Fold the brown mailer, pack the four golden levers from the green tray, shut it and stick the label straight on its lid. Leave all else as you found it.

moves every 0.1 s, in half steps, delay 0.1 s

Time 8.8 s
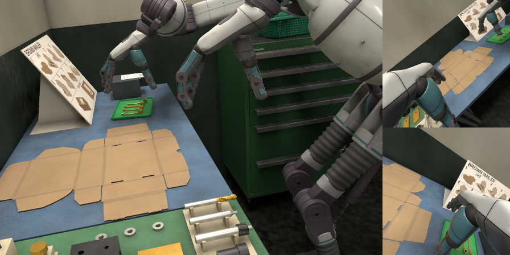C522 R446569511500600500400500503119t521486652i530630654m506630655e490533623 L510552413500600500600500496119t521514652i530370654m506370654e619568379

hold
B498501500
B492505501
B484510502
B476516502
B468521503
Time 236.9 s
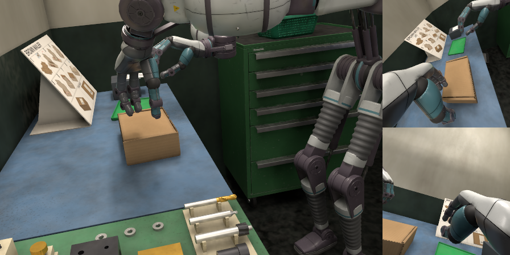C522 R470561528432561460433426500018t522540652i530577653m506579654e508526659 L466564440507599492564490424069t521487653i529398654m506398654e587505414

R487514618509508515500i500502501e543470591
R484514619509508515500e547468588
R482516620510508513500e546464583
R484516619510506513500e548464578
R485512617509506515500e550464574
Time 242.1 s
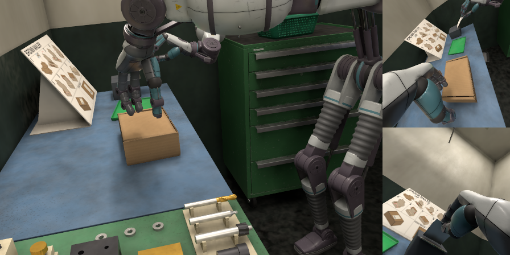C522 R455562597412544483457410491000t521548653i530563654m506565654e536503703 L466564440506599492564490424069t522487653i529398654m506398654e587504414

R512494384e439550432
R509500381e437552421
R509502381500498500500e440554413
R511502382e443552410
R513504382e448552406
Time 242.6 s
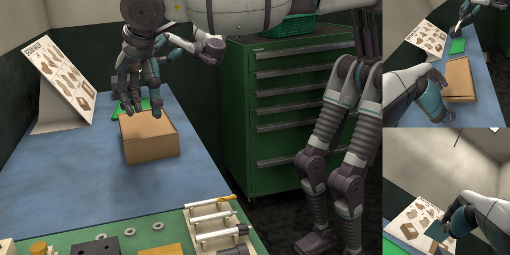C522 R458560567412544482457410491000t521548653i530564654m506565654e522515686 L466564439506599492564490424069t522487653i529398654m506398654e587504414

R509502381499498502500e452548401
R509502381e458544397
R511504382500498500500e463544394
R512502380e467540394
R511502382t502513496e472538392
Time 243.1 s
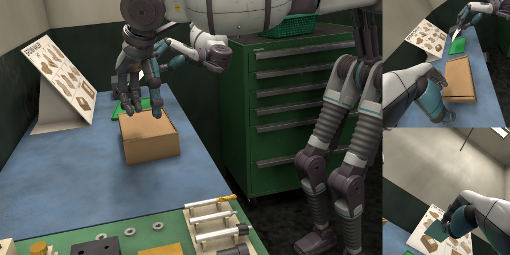C522 R460561536412543481458410490000t521548653i530564654m506565654e509528659 L466564439506599492564490424069t522487653i529398654m506398654e587504414

R511500382500498500500e477532391
R511502382e483528392
R511504382498498499500e488526390
R511504382e493524389
R513504382500496500500e498522392
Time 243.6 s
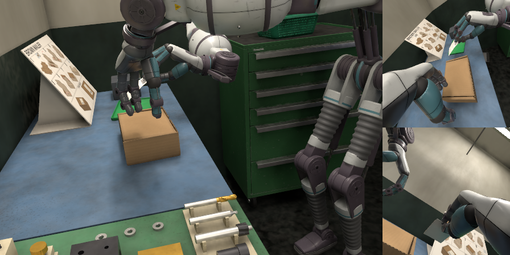C522 R463561504412543480458410490000t521548653i530564654m506565654e503537629 L466564439506599492564490424069t522487653i529398654m506398654e587504414

R513502382e503518391
R511500382e507514391
R509502409e508508415
R505500455
hold
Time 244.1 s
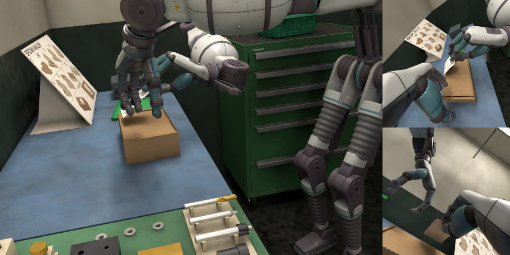C522 R466562474412543479458410489000t521548653i530564654m506565654e504542601 L466564439506599492564490424069t522487653i529398654m506398654e587505413

hold
hold
hold
R499502497
hold
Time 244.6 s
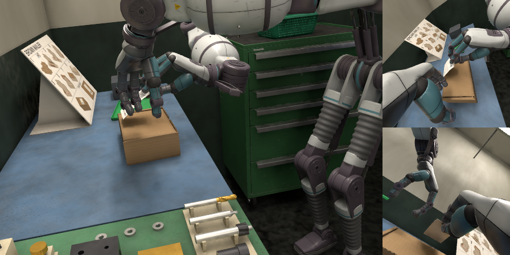C522 R466562474412543478458410489000t521548653i530564654m506565654e504541600 L466564440506599492564490424069t522487653i529398654m506398654e587505414

hold
hold
R506514502501502498500 L481514537
R512526503501504498500 L467528566
R510532502 L472526558
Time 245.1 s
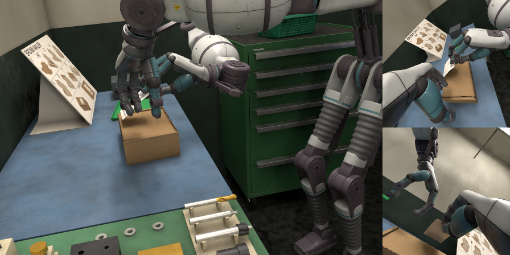C522 R466563473412544479458410489000t521548653i530564654m506565654e505542600 L465565442506599492564490424069t522487653i529398654m506398654e586505414

R504526501t503513496 L486510529
R506524500 L485508552
R511526500e506508496 L480518587e468508526
R509526504e506508496 L480530576
R507522505e505508498 L488538540
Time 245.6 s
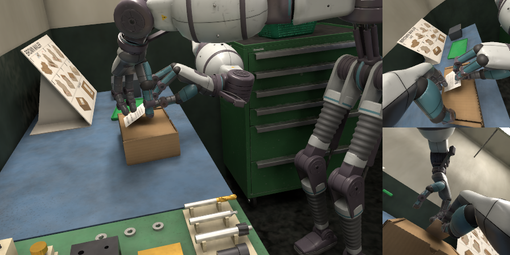C522 R468570474412544480457410490000t522548653i530564654m506564654e507546599 L459570458507599492564490424069t522487653i529398654m506398654e579508420

R506518502 L497546514
L502542501
L501520496
L503514497i500500501
Lm500499501
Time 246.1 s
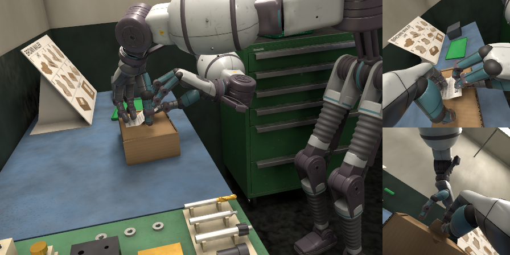C522 R469573474412544480457410490000t522548653i530564654m506564654e508547598 L457578464506600493564491424068t522487653i530398654m506398654e577512423

hold
Rt502510497i499493498m500496498
Rt501503499i500498499m500499499 Lm500498501
Rt500499500i500501500m500501500 Li500499500
hold
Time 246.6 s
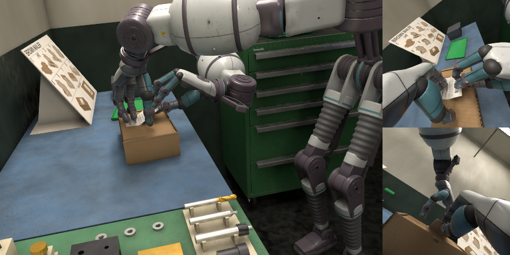C522 R469574474412544480457410490000t522548653i530564655m506565654e508547598 L457578464505600493564491424068t522487653i530399655m506399654e578513423

Rt500499500i500501500m500501500 Li500498500m500497501
Rt500499500i500501500m500502500
Rt500497500i500503500m500504500
Rt500493499i500509500m500508500 L501512498i501498500
Rt500489499i500513500m500510500 Lm500497501
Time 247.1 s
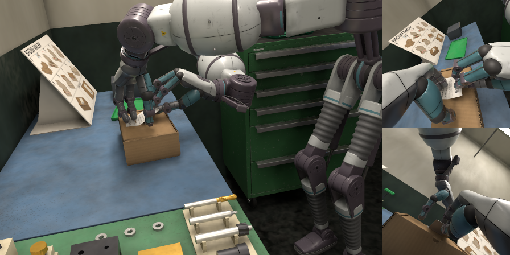C522 R470573474412544480457410490002t521545654i530566655m506567654e508547598 L458578464505600493564491424068t522487653i530398655m506398654e578513423

Rt500490499i500510500m500508500
Rt500493499
Rt500497500
hold
Rt500501500 Lm499496502
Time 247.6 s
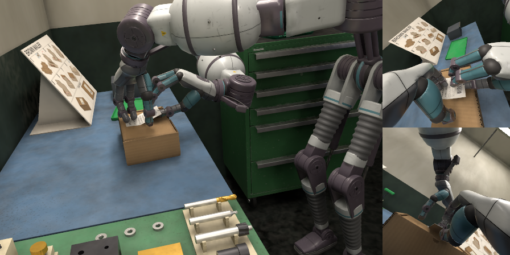C522 R469574474412544480457410490025t522532653i530578654m506577654e508547598 L457578464505600493564491424068t522487653i530398654m506398654e578513423

Rt500503500
Li500498501
Rt500504500
Li499499500
Rt500503500 Lm500495501
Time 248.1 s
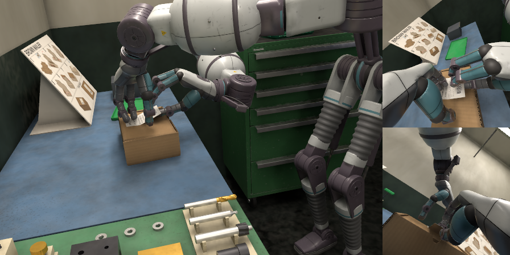C522 R470573474412544480457410490023t522534653i530578655m506577654e508547598 L458577464505600493564491424068t522487653i530397655m505398655e578512423

Li499500500
R500500500t500502500
R510500502
R521500506
R529498508 Lm500495501
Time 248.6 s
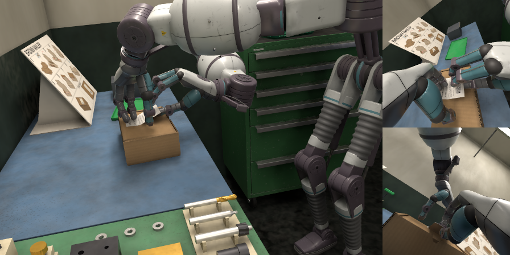C522 R470573475412544480457410490022t522536653i530578655m506577654e508548599 L457578464505600493564491424069t522487653i530397655m506398655e578512423

R534496507 Li500500499m500495501
R535496505e503504499
R533496505e501502498
R518498503e501500498
hold
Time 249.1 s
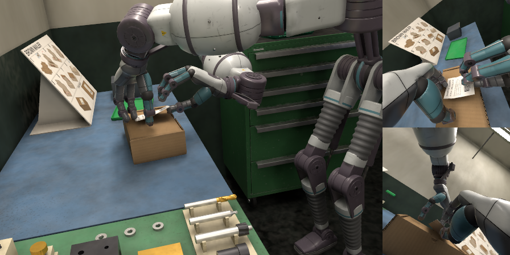C522 R478572476412544480457410490020t522537653i530578655m506577654e509549599 L458578464505600493564491424069t522487653i530398654m506397654e578513423

Lm499497501
Rt499500500
hold
hold
R496502499t500499500 Lm499497502
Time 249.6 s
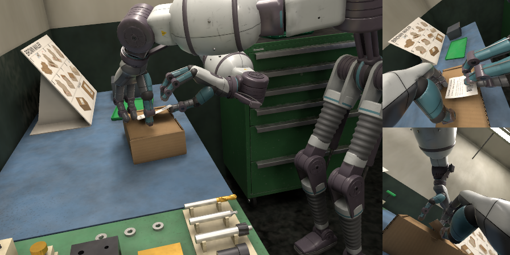C522 R479573477412544480457410490020t521537653i530578655m506577654e509549599 L458578464505600493564491424069t522487653i530398654m506397654e578513423

R496502500
hold
hold
hold
Rt501503500i500497500m500497500 L500492496
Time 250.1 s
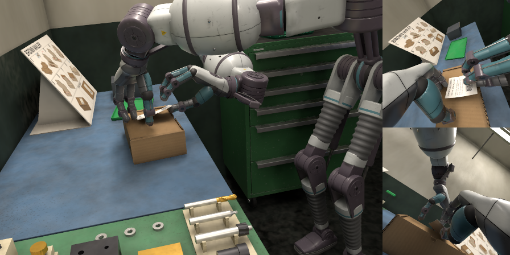C522 R479572477412544480457410490021t521537653i530578655m506577654e509549600 L458578464505600493564491424069t522487653i530398654m506397654e578512423

Rt501505500i500495500m500495500 L502472490
L510462470499498497500m500499500
Rt500504500i500495500m500495500 L523466449m501503499e526476474
Rt500504500i500495500m500495500 L532474435501498498500
Rt500504500i500495500m500495500 L531476435501496498500
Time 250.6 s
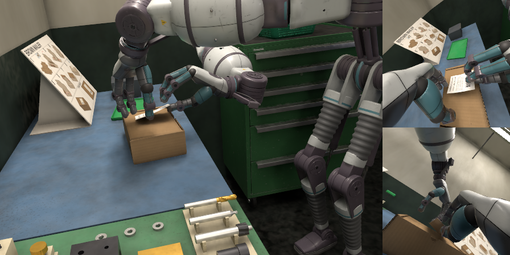C522 R478573477412544480457410490011t522541653i530573655m506572654e509549600 L460571458506599492565490424070t522487653i530398654m505395656e580509419

Rt500504500i500495500m500495500 L519486458
Rt500504500i500495500m500496500
Rt500504500
Rt500501499i499499499m500500499
Rt500504498i499497498m500500499
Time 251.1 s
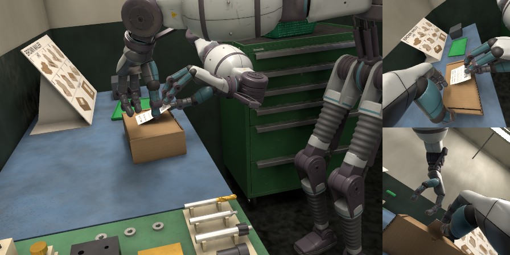C522 R478573477412544480457410490000t522546653i530566655m506565655e509549600 L464568449507599493566490425069t522487653i530398654m506397655e585507416

hold
R501502498t500505499i500497499m500498499
Rm500497499
hold
hold
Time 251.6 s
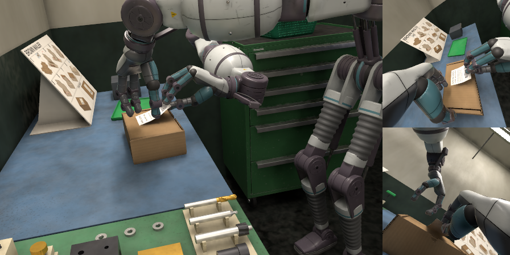C522 R478573477412544480457410490000t522548653i530565654m506566654e509549599 L464568449507599492566490425069t522487653i530398654m506397655e585507416

hold
hold
R502500501
hold
hold
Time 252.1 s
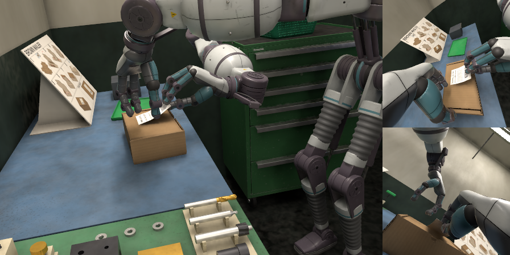C522 R479573477412544480457410490000t522548653i530566654m506565654e509549599 L464568449507599492566490425069t522487653i530398654m506397655e585507416

hold
R494486498501500498500
R489470496501498496500
R481462493501496492500
R477466493502498490500e484474507
R473468491502500490500e484474502
